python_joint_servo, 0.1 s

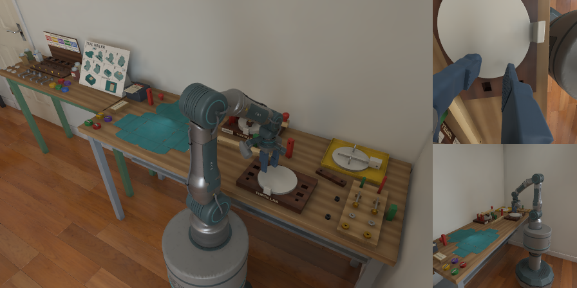R joints 8 -5 133 -1 53 -78, 349 -45 99, -1 -1 -100, -94 33 1, 37. Torso joints 62. Base. Camera -508 -497 987, 60 50 -62, 63 -78 -2
arm.servo_j([0.132, -0.092, 2.319, -0.012, 0.923, -1.358])
arm.gripper.move(0.037)
torso.move(0.062)
base.move(0.000, 0.000, 0.000)

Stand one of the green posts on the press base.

arm.servo_j([0.022, -0.005, 2.227, -0.003, 0.921, -0.992])
arm.gripper.move(0.038)
